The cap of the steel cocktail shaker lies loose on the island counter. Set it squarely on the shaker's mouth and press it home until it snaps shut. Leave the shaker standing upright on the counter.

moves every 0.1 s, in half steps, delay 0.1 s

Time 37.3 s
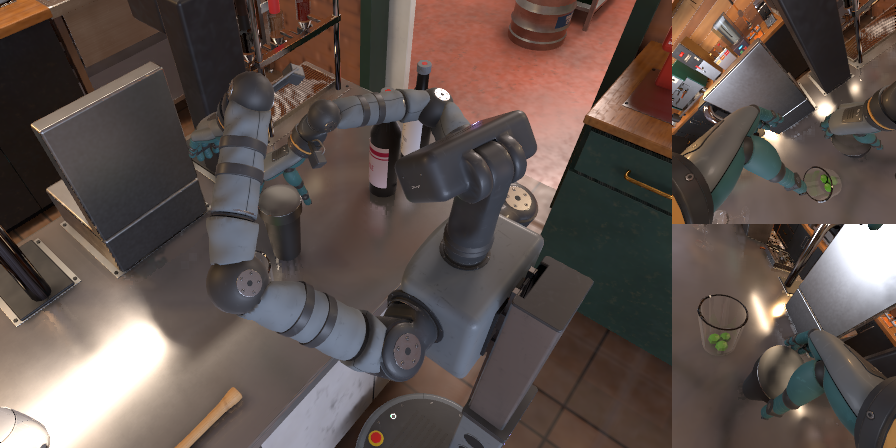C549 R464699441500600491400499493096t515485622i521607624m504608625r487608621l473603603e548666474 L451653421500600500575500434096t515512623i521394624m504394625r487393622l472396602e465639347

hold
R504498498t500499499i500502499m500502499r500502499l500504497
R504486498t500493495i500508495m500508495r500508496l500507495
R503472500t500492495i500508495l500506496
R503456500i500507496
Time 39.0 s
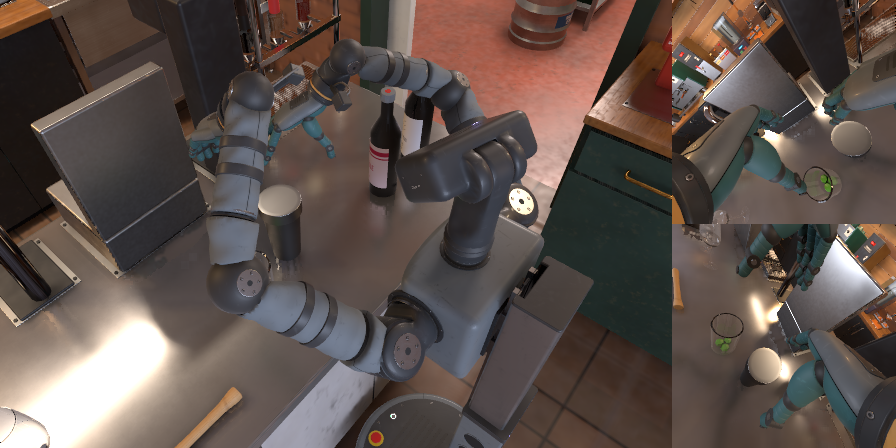C549 R476671444500600491400499493096t515479618i520611622m504616620r487616617l472613596e555655473 L451653421500600500575500434096t515512623i521394624m504394625r487393622l472396602e465639347

Ri501504497
Ri500504497
Ri500504497
Ri500504497
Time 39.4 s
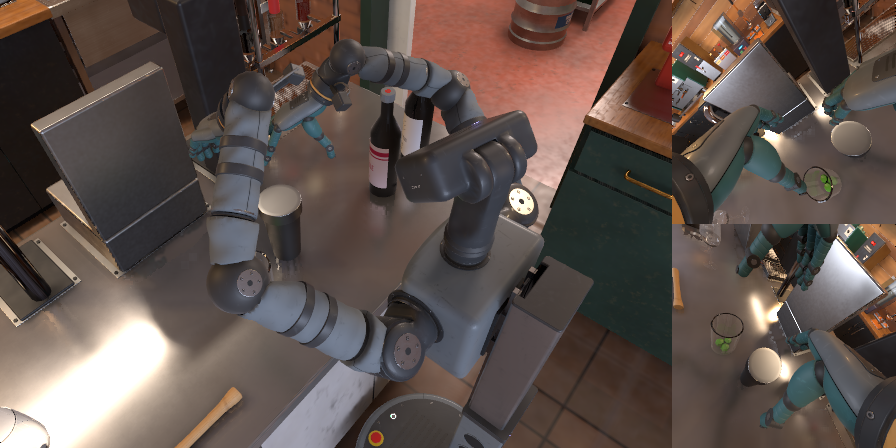C549 R476671444500600491400499493096t515479618i521611622m504616620r487616617l472613596e555655473 L451653421500600500575500434096t515512623i521394624m504394625r487393622l472396602e465639347

Ri500504497
Ri500504497
Ri500504497
Ri500503497
Ri500503497
Ri500504497
Ri501504497
Ri501504497
Ri501504497
Ri500504497
Ri500504497
Ri500504497
Ri500504497
Ri500504497
Ri500504497
Ri500504497
Ri500504497
Ri500504497
Ri501503497
Ri501503497
Ri501504497
Ri500504497
Ri500504497
Ri500504497
Ri500504497
Ri500504497
Ri500504497
Ri500504497
Ri500504497
Ri500504497
Ri501504497
Ri501504497
Ri500503497
Ri500503497
Ri500503497
Ri500504497
Ri500504497
Ri500504497
Ri501504497
Ri501504497
Ri501504497
Ri500504497
Ri500504497
Ri500504497
Ri500504497
Ri500504497
Ri500504497
Ri500504497
Ri500504497
Ri500504497
Ri501504497
Ri501504497
Ri500504497
Ri500504497
Ri500504497
Ri500504497
Ri500503497
Ri500503497
Ri501504497
Ri501504497
Ri501504497
Ri500504497
Ri500504497
Ri500504497
Ri500504497
Ri500504497
Ri500504497
Ri500504497
Ri500504497
Ri500504497
Ri501504497
Ri501503497
Ri500503497
Ri500503497
Ri500504497
Ri500504497
Ri500504497
Ri500504497
Ri501504497
Ri501504497
Ri501504497
Ri500504497
Ri500504497
Ri500504497
Ri500504497
Ri500504497
Ri500504497
Ri500504497
Ri500504497
Ri500504497
Ri501504497
Ri501504497
Ri501504497
Ri500504497
Ri500503497
Ri500503497
Ri500504497
Ri500504497
Ri500504497
Ri500504497
Ri500504497
Ri500504497
Ri501504497
Ri501504497
Ri500504497
Ri500504497
Ri500504497
Ri500504497
Ri500503497
Ri500503497
Ri501504497
Ri501504497
Ri501504497
Ri500504497
Ri500504497
Ri500504497
Ri500504497
Ri500504497
Ri500504497
Ri500504497
Ri500504497
Ri500504497
Ri501504497
Ri501503497
Ri500503497
Ri500503497
Ri500504497
Ri500504497
Ri500504497
Ri500504497
Ri501504497
Ri501504497
Ri501504497
Ri500504497
Ri500504497
Ri500504497
Ri500504497
Ri500504497
Ri500504497
Ri500504497
Ri500504497
Ri500504497
Ri501504497
Ri501504497
Ri500504497
Ri500504497
Ri500504497
done
